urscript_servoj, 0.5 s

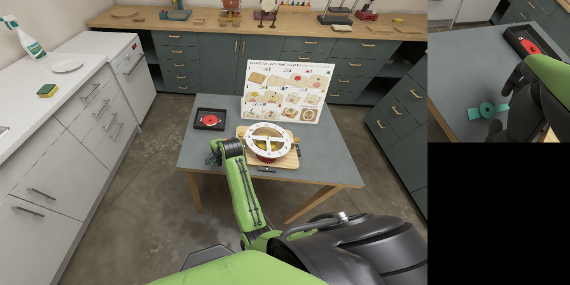R joints 7 -2 108 -78 -3, 515 -140 28, 0 0 -100, 100 5 0, 24, tips 16 20 106, 17 74 107, 6 44 75, -10 40 66. Torso joints 771. Base. Camera 122 -21 669, 59 -17 -79, -27 -96 0
servoj([0.1263, -0.0333, 1.8771, -1.3586, -0.0541])
rq_move(192)
set_thumb([0.016, 0.020, 0.106])
set_index([0.017, 0.074, 0.107])
set_middle([0.006, 0.044, 0.075])
set_ring([-0.010, 0.040, 0.066])
set_torso([0.771])
set_base([0.000, 0.000, 0.0000])

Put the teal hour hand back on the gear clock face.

servoj([0.1081, -0.0465, 1.7895, -1.2535, -0.0752])
rq_move(212)
set_thumb([0.017, 0.025, 0.106])
set_index([0.017, 0.069, 0.107])
set_ring([-0.009, 0.040, 0.066])
set_base([0.000, 0.000, 0.0002])
